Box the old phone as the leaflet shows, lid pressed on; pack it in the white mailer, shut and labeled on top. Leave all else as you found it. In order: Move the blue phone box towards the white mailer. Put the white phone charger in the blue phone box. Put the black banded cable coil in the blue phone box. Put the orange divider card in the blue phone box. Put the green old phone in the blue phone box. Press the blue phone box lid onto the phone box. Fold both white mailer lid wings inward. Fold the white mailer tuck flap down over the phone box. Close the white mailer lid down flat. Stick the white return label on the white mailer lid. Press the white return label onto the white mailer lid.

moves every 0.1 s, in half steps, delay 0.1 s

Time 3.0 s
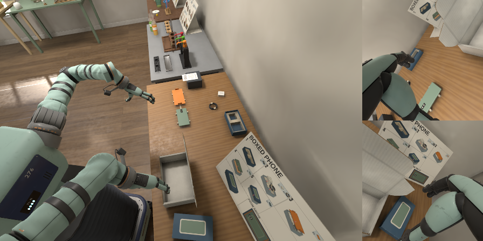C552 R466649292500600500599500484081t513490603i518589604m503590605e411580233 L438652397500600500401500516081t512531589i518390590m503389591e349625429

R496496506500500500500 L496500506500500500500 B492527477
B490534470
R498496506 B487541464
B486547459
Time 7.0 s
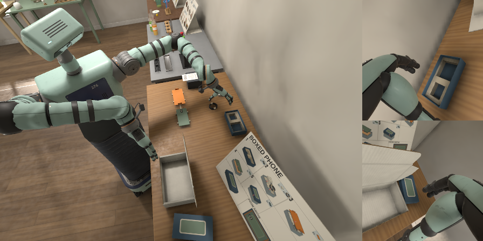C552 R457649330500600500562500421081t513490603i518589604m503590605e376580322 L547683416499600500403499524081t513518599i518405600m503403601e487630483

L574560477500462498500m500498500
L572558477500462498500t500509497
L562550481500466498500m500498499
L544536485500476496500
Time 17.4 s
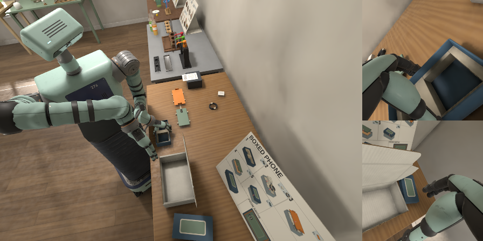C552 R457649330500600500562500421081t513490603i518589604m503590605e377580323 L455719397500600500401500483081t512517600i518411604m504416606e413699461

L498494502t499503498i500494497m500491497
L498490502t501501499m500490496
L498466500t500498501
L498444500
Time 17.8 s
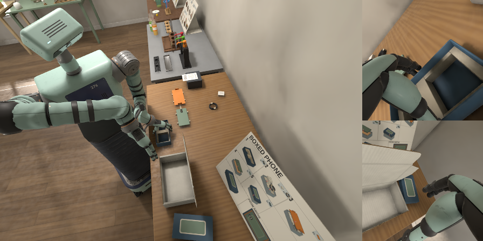C552 R457649330500600500562500421081t513490603i518589604m503590605e377580323 L455717397500600500401500483081t512519598i518405601m504407603e411699459

L498440502t500498501
L498448502t501499501e493502468
L498470500
hold
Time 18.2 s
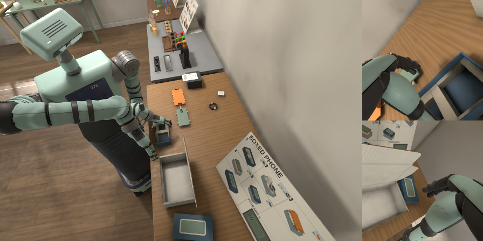C552 R457649330500600500562500421081t513490603i518589604m503590605e377580323 L455706397500600500401500483081t512517600i518405601m504405602e408700453

hold
hold
hold
hold
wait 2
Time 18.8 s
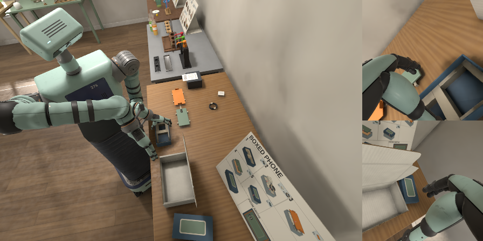C552 R457649330500600500562500421081t513490603i518589604m503590605e377580323 L455706397500600500401500483081t512517600i518405601m504405602e408700453

hold
L524498518500494500500t500493503i500508503m499505503
L551498537500488500500t500487504i500513504m499511503
L569498551500482500500t500487504i500513504m500512503e528504511
L581498560500478498500t500490502m500511501
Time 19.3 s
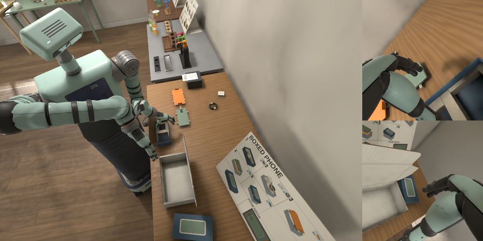C552 R457649330500600500562500421081t513490603i518589604m503590605e377580323 L465706403499600500403499475080t512507604i518416605m503414605e412700454

L587498564500478498500t500496501i500507501m500511501
L587498564500478498500i500505500m500506500e542502505
L587498564500476498500t500499500m500505500e548502505
L587498564500476498500t500496500i500503500m500504500e552500505
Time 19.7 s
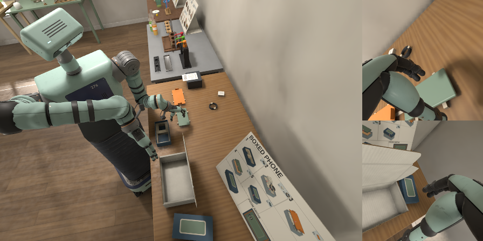C552 R457649330500600500562500421081t513490603i518589604m503590605e376580323 L484707417499600500409499459067t512503605i518423606m503423605e420701455

L587496562502478498500i500504500e556496507
L587496562502478498500t500496500e560494509
L587496564500478498500t500497500e562492511
L587498564500478498500t500497500e562488513
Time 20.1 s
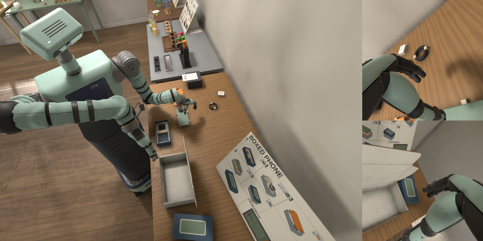C552 R457649330500600500562500421081t513490603i518589604m503590605e376580323 L504707430499600499417499444059t513498605i518426606m503426606e433700456

L587496564502476498500t500499500i500501500m500501500e564484515
L585496564502476498500t500495500i500504500m500503499e568478517
L585496564502478498500t500501500i500499500m500500499e568476521
L587496562500478498500t500496500i500502500m500501500e568470521
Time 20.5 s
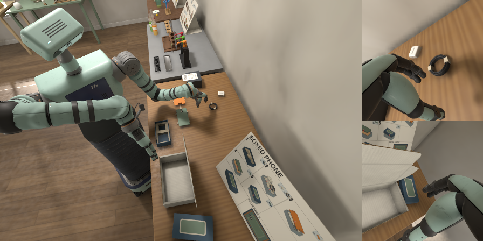C552 R457649330500600500562500421081t513490603i518589604m503590605e376580323 L524707444499600500428499431054t513495605i518428606m503428605e447695459

L587496562500478498500t500500499i500498500m500498501e568464521
L587496564500478498500e568460519
L587496564502478498500t500501500m500499500e570454519
L585496564502478498500e570448517
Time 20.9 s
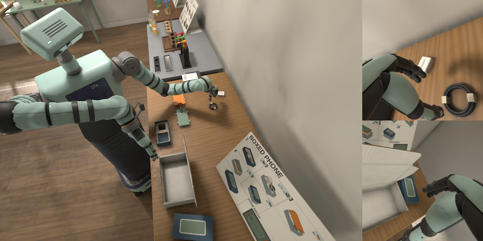C552 R457649330500600500562500421081t513490603i518589604m503590605e376580323 L543707457499600499440499420055t513495604i518427606m503426606e463687462

L585496564500478498500e572440513
L587496562500476498500e574430505
L587496562502476496500e578416495
L575494565502474496500e576410487
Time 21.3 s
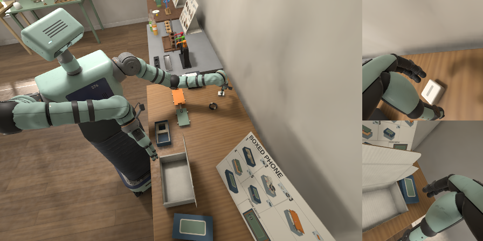C552 R457649330500600500562500421081t513490603i518589604m503590605e376580323 L563708470499600499456499410056t513495605i518427606m503426605e479671463

L525494556502468498500
L473494541502462498500
L450494517502470498500
L448496501502484500500
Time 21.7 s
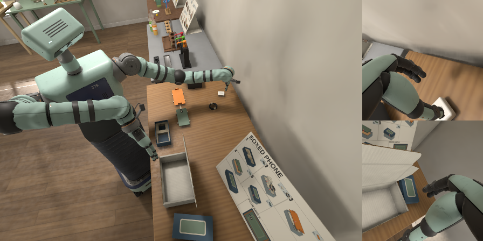C552 R457649330500600500562500421081t513490603i518589604m503590605e376580322 L562707479500600499478499402056t512495605i518427606m503426605e482668461

L466496497502492500500
hold
L498498500500500500500
L498498500
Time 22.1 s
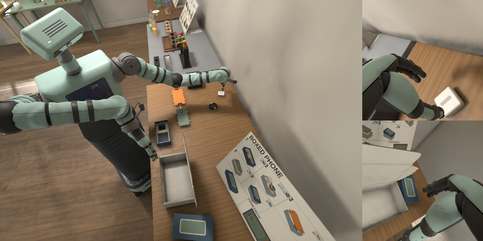C552 R457649330500600500562500421081t513490603i518589604m503590605e376580323 L559707479500600500482500402056t513495605i518427606m503426605e479672461

L496500500
L494518500
L492538500
L492546500
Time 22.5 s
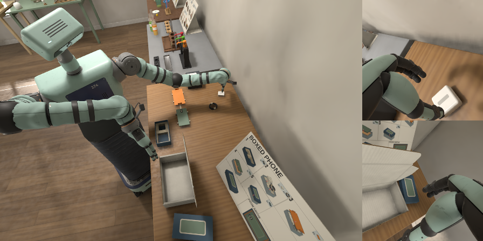C552 R457649330500600500562500421081t513490603i518589604m503590605e376580322 L558714479500600500482500402056t513495605i518427606m503426605e478673461

L494546500
L496540500
L496532502
L496516502500500500500
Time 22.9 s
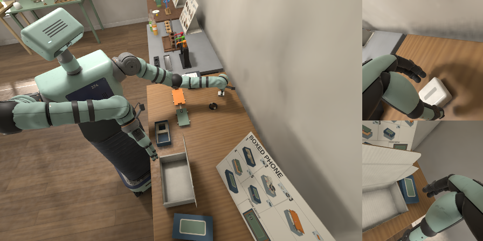C552 R457649330500600500562500421081t513490603i518589604m503590605e376580322 L558722479500600500482500402056t513495605i518427606m503426605e478673461

hold
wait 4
L496494498
hold
hold
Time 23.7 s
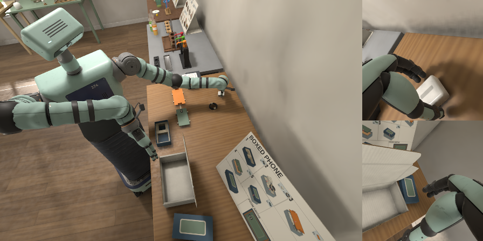C552 R457649330500600500562500421081t513490603i518589604m503590605e376580322 L558723478500600500482500402056t513495605i518427606m503426605e478673461

L498496500
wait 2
R498500506506502498500
R500506516514506494500
R504510526524512492500e506512496
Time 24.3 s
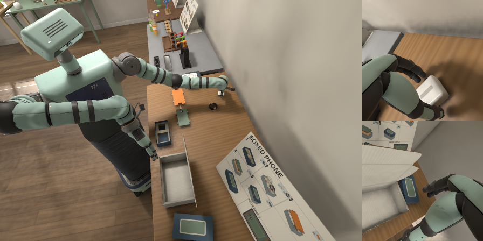C552 R458650332502600505560503420081t513490603i518589604m503590605e376581322 L558723479500600500482500402056t513495605i518427606m503426605e478673461

R507514538536518489500e506510498
R511514550546524487500e506516494
R515512560558530485500e506528486
R519506568568538485500e506532484
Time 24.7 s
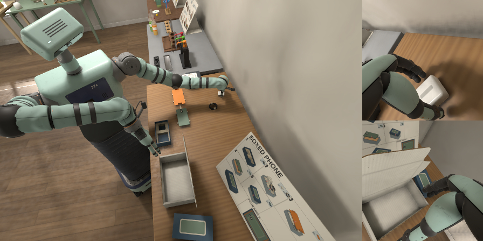C552 R461653344515592536546526415081t513490603i518589604m503590605e377584320 L558723479500600500482500402056t513495605i518427606m503426605e478673461

R521500572578546487500e506534484 L496496500
R525490576588554490500e504536482
R529478575598562494500e504542480
R533464569608570500500e504546480
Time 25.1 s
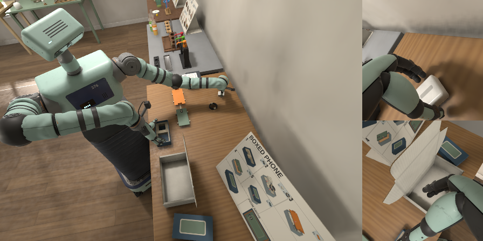C552 R468651359540560569522567429081t513490603i518589604m503590605e378591317 L558723478500600500482500402056t513495605i518427606m503426605e478673461

R537452555618574508500e502550480
R541442537628578516500e502550480
R542436519636580525500e500556480
R542436499645580533500e502560482
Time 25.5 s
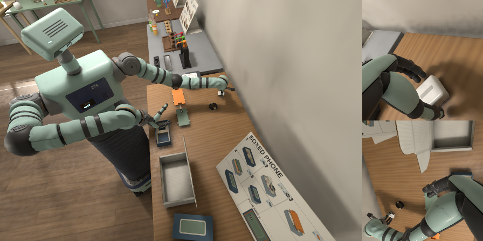C552 R480637369584495554492597521081t513490603i518589604m503590605e378601313 L558723479500600500482500402056t513495605i518427606m503426605e478673461

R542436479651578537500
R539440463657574537500
R535446453661572537500
R527460451657570535500
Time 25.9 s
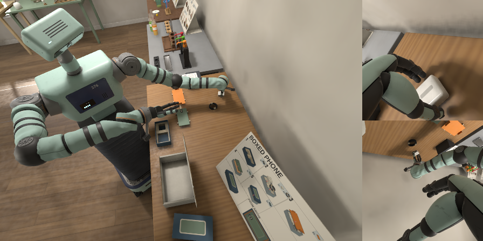C552 R490625360599498487513516598081t513490603i518589604m503590605e378611310 L558723479500600500482500402056t513495605i518427606m503426605e478673461

R515478460641566529500e512522508
R501494468621564526500e514508512
R489506468604564524500e516502514
R477518466590566524500e512500512
